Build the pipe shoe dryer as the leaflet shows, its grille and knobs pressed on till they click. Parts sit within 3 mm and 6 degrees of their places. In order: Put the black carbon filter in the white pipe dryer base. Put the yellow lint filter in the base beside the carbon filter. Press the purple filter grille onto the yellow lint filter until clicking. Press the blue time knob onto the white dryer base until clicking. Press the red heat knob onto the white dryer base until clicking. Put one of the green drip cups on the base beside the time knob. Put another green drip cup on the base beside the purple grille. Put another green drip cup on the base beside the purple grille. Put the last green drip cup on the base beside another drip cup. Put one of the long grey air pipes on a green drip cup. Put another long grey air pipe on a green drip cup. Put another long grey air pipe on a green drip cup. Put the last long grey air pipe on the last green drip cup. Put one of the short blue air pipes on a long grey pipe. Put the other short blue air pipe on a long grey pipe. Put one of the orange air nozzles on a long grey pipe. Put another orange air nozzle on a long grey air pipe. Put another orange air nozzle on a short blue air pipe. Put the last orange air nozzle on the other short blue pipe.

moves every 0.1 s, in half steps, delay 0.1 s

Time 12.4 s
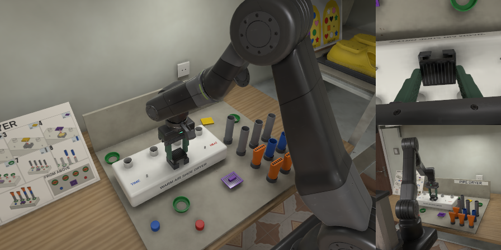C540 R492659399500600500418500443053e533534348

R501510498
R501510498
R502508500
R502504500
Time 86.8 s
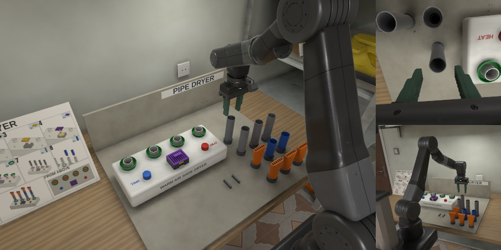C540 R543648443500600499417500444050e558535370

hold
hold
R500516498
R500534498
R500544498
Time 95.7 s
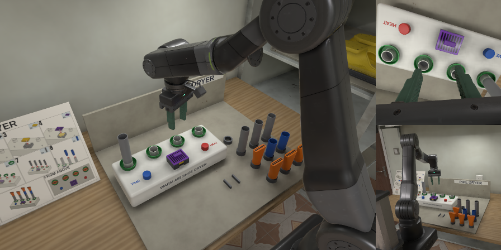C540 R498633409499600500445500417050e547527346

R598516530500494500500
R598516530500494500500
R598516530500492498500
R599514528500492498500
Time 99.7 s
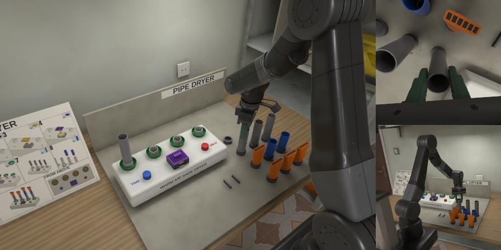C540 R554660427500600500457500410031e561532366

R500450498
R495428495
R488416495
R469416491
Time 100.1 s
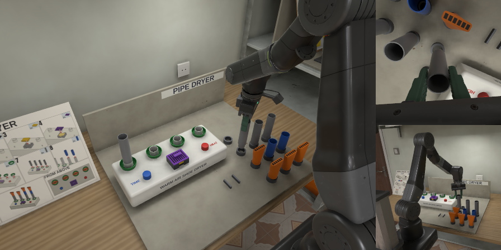C540 R553649427500600500457500410031e564528361

R450426487
R428444482
R410458478
R402474476
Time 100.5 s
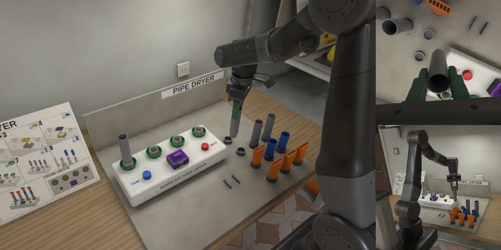C540 R538634423500600500457500410031e562524350

R400484477
R397488475
R397488475
R397488475
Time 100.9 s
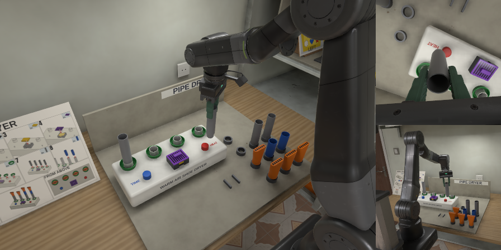C540 R515631418500600500457500410031e553525348

R397488475
R399488475
R399488475
R399492475
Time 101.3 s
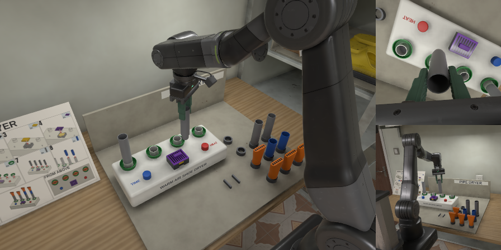C540 R493628413500600500457500410031e543529347

R400498477
R411510480
R428520482
R454528488
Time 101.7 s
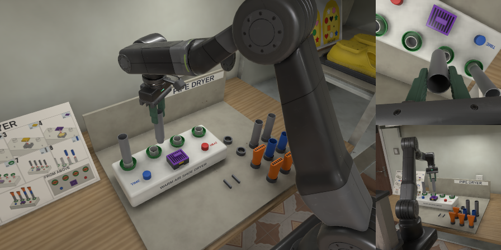C540 R473630409500600500457500410031e532535348

R478530493
R493518498
hold
hold
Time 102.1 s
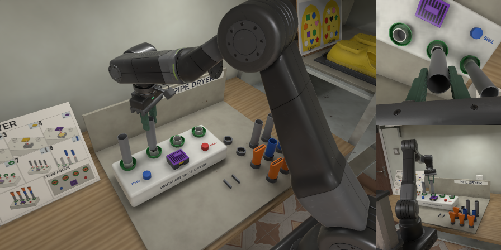C540 R469635408500600500457500410031e529537348

hold
hold
R504498501
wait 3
R504500499
R504504499
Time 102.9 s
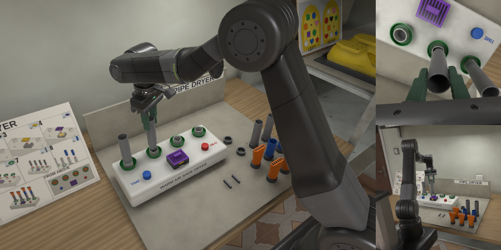C540 R470635408500600500457500410031e529537349

R504508499
R504510499
R504510499
R504510499
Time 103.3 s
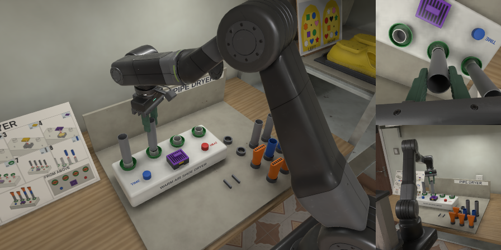C540 R470637408500600500457500410031e528538349

R502510500
R501510498
R501510498
R502510500
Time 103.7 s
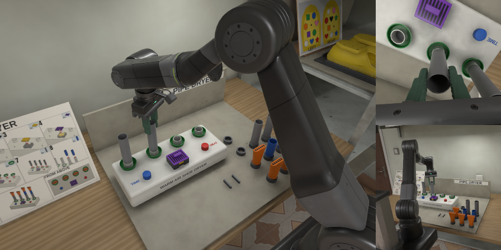C540 R470640408500600500457500410031e528538349

R502510500500500500514
R502506500
hold
hold
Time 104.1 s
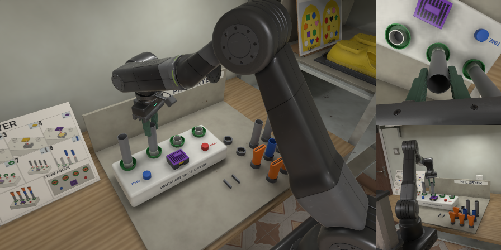C540 R470642408500600500457500410045e527539350

hold
hold
R504476499
R504452499500500500505
R510432500
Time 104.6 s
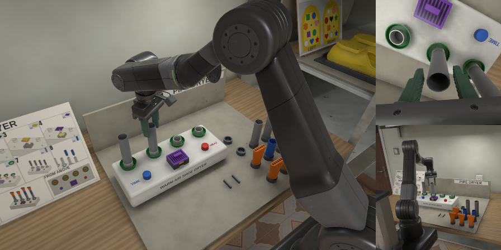C540 R470638409500600500457500410050e529537349

R519428504
R544442512
R568464519
R589486526
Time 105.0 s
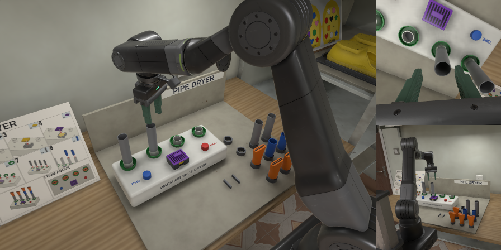C540 R476625410500600500457500410050e537532347

R599504528
R604516529
R604520529
R604520529
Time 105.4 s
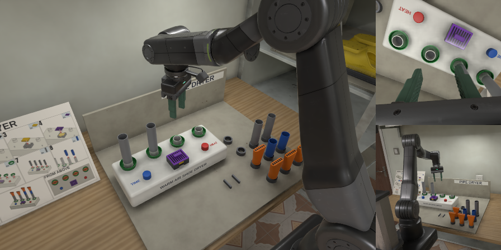C540 R498627417500600500457500410050e547528348

R604522529
R604522529
R604522529
R604522529
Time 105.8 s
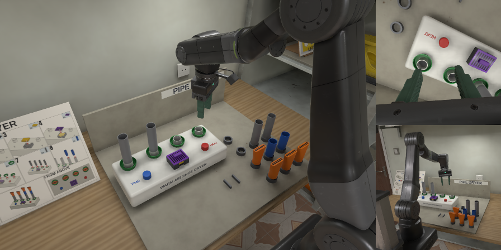C540 R520632423500600500457500410050e555526351

R603522527
R601520527
R601522527
R602524529
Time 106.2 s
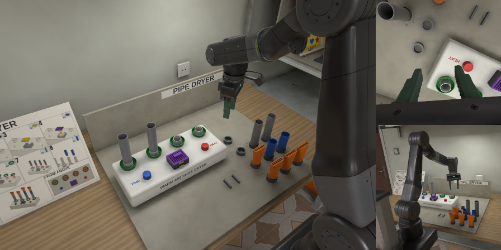C540 R542637430500600500457500410050e563526356

R601524527
R592526523
R577530521
R553532514
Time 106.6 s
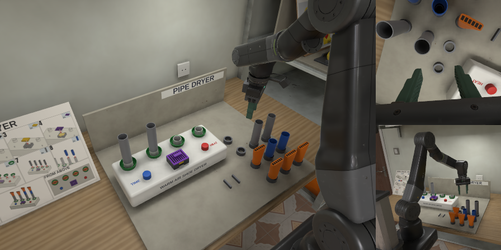C540 R563643435500600500457500410050e569528363

R530528507
R515516501
hold
hold
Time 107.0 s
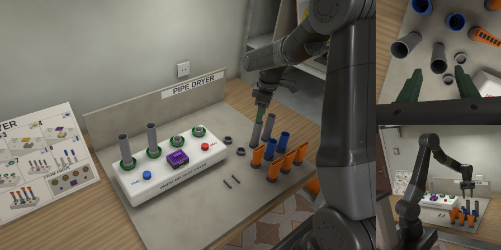C540 R569648437500600500457500410050e571530366

hold
hold
hold
R497498497
hold
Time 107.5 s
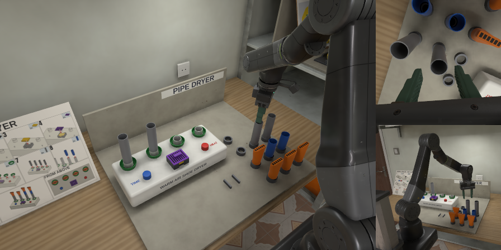C540 R569648437500600500457500410050e570530366

hold
hold
R499516496
R499534496
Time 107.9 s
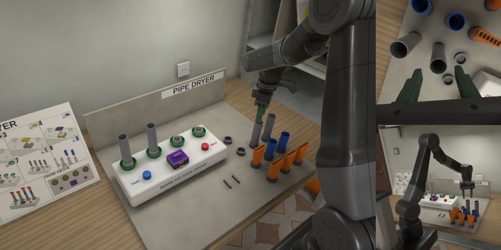C540 R569649437500600500457500410050e570530367

R500544498
R501542498
R501536498
R500526498
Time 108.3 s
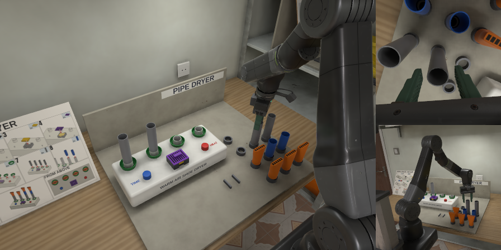C540 R569659437500600500457500410050e569534372

R499512496
hold
hold
R500498498500500500476
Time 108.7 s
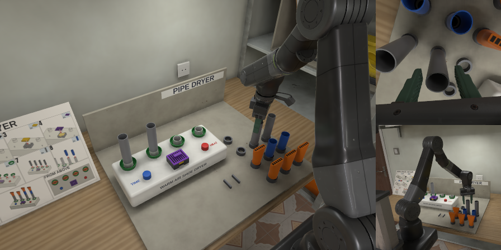C540 R569660437500600500457500410050e568535373

R500500498
hold
hold
hold
hold
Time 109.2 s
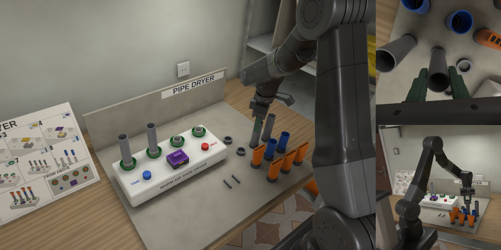C540 R569661437500600500457500410031e568535373

hold
R501498498500500500494
hold
R500498498
hold
R500494498
R500476498
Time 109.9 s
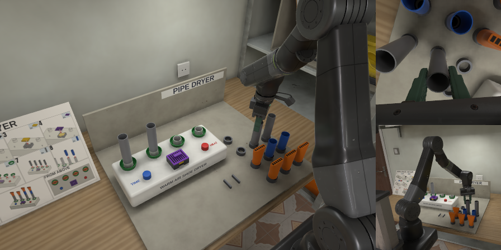C540 R569660437500600500457500410031e568535373

R500454498
R491438496
R476430493
R448436488
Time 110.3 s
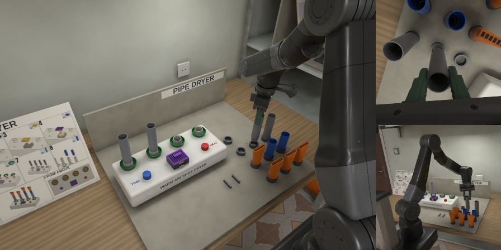C540 R566648437500600500457500410031e569530366

R424446483
R407458481
R400468479
R398474477
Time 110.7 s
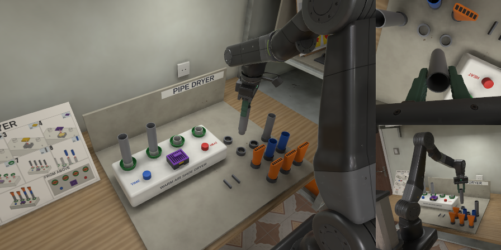C540 R550639434501600500457500410031e565527360

R398476479
R398476479
R398476479
R398476479
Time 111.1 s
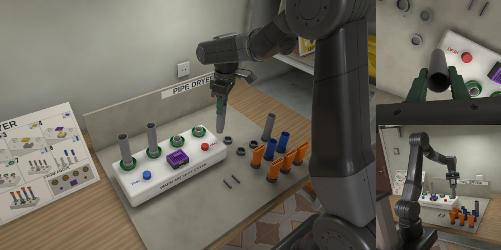C540 R525634429501600500457500410031e555528355

R398478479
R398480479
R400486479
R411498480
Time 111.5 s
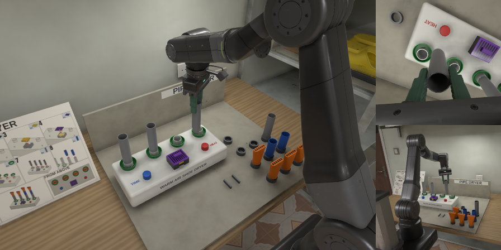C540 R502630425501600500457500410031e545530353

R426512485
R453522491
R478526493
R493516498
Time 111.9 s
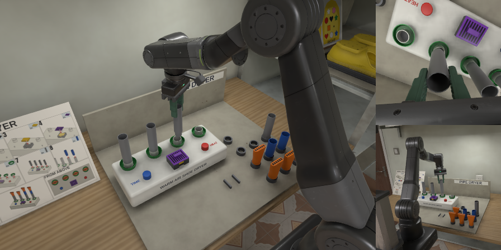C540 R490634423500600500457500410031e538534355

R500506498
hold
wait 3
R504498499
R504498501
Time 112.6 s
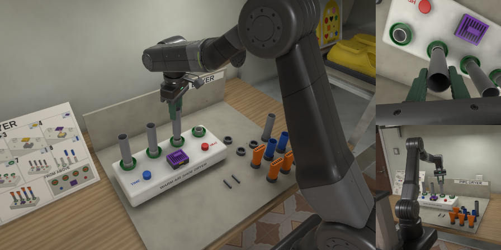C540 R490635422500600500457500410031e538535355

hold
hold
hold
R501500498
R500504498
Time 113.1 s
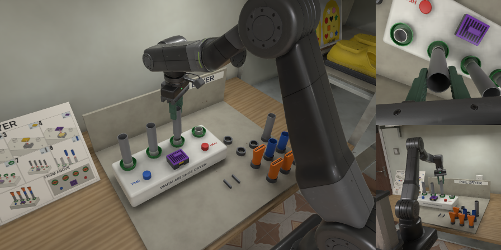C540 R490635423500600500457500410031e538535355

R500508498
R502510500
R502510500
R501510498
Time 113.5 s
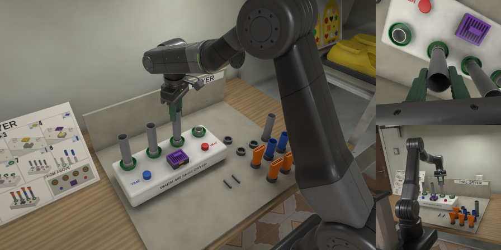C540 R490637423500600500457500410031e537535356

R501510498
R502510500
R502510500
R501510498
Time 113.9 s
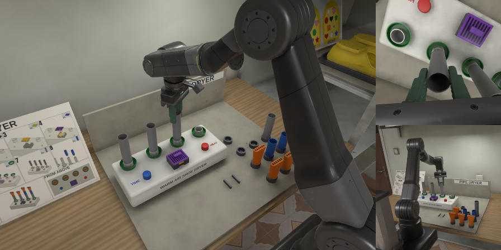C540 R490640423500600500457500410031e537536356

R501510498498500500514
R502506500
R502502500
hold
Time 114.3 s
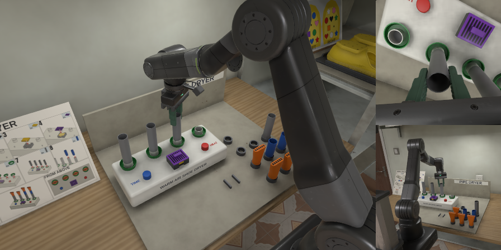C540 R490642423500600499457499410041e536537357

hold
hold
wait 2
R502478500
R504454499502500501505
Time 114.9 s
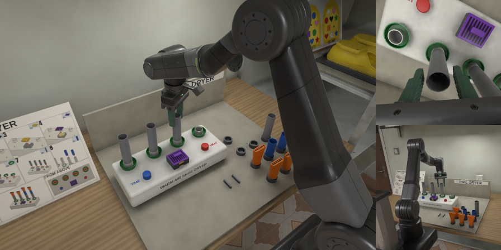C540 R490641423500600499457499410045e536536357

R508440500
R517442502500500500500
R542454511
R570470516
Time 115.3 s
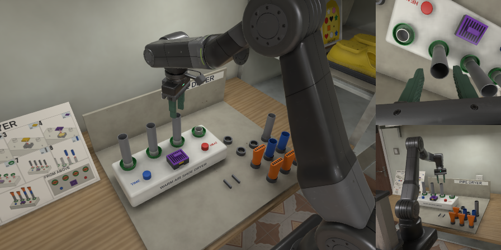C540 R492631423500600500457500410046e540533354

R590488522
R598502524
R601510525
R601512525
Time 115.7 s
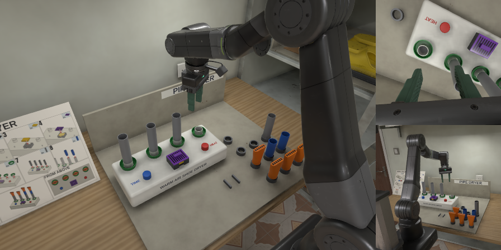C540 R512628428499600500457499410050e552529354

R601514525
R601514525
R600514523
R598514524
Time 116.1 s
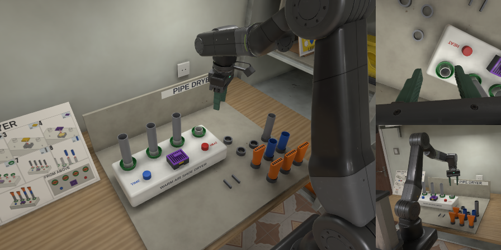C540 R534631434499600499457499410050e560527358

R598514524
R599514526
R599514526
R598516524
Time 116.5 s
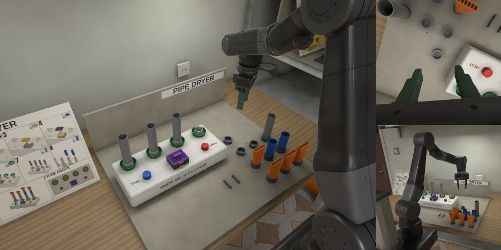C540 R556635440499600499457499410050e568528362

R598520524
R594526523
R581532520
R563538514
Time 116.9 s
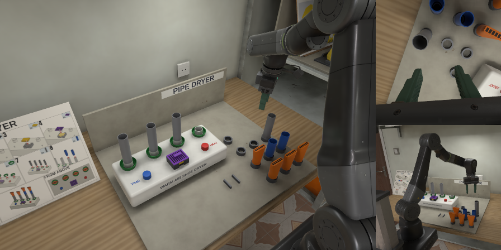C540 R576640446499600499457499410050e575531369

R539538507
R519532502
R506518499
R501504498
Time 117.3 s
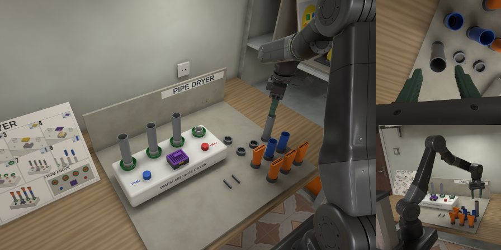C540 R584648448499600499457499410050e577534374

hold
R500498498502500500500
hold
R499498496
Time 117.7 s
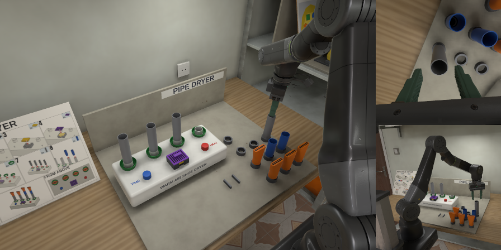C540 R584648448500600500457500410050e577534374

R499500496
R499514496
R497532497
R497542497
R499542496
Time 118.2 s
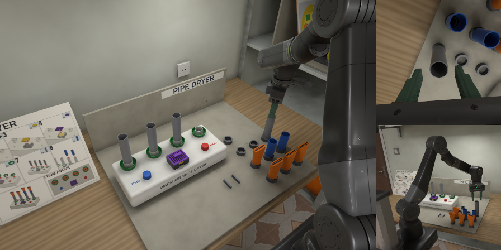C540 R584653447500600500457500410050e576536376

R499536496
R500526498
hold
R501502498
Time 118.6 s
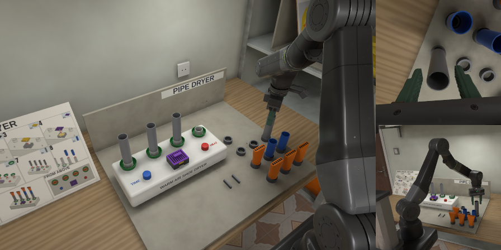C540 R584660447500600500457500410050e576539380

hold
R499498496500500500476
hold
R500498498
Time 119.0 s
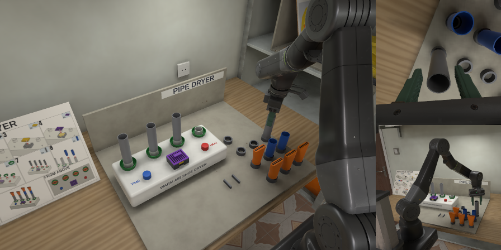C540 R584660447500600500457500410050e576539380

hold
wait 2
R500500498500500500494
hold
hold
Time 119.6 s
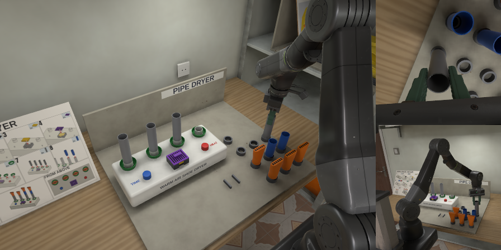C540 R584660447499600500457499410031e576539380

R500478498
R497454497
R493432496
R483422496
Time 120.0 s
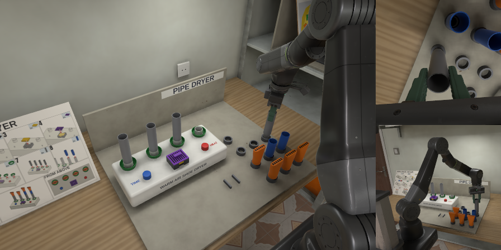C540 R583652447499600500457500410031e576535375

R461426493
R439438488
R418450485
R407462483
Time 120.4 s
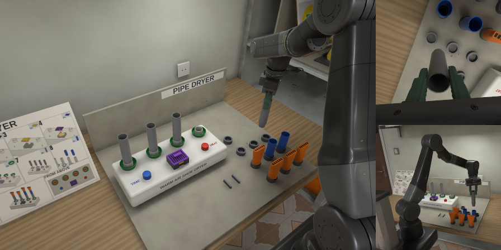C540 R574639446500600500457500410031e574531369

R403472482
R401478483
R399480483
R400480485
